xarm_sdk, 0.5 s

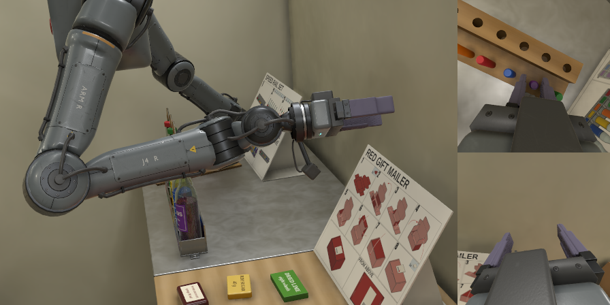R 460 -365 464, 99 -13 3, -13 -87 47, 94. L 299 723 38, -26 46 -85, 87 50 0, 31. Base. Camera 43 -1421 788, 13 94 -32, 98 -17 -9
right.set_servo_cartesian([459.5, -365.2, 464.0, 85.9, -62.1, 85.9])
right.set_gripper_position(850)
left.set_servo_cartesian([298.8, 722.9, 38.0, 179.9, -32.1, 120.2])
left.set_gripper_position(285)
base.move(0.0, 0.0, 0.0)

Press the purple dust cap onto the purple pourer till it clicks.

left.set_servo_cartesian([299.1, 722.8, 43.3, 180.0, -32.0, 120.1])
left.set_gripper_position(4)
base.move(-0.1, 0.0, 0.0)
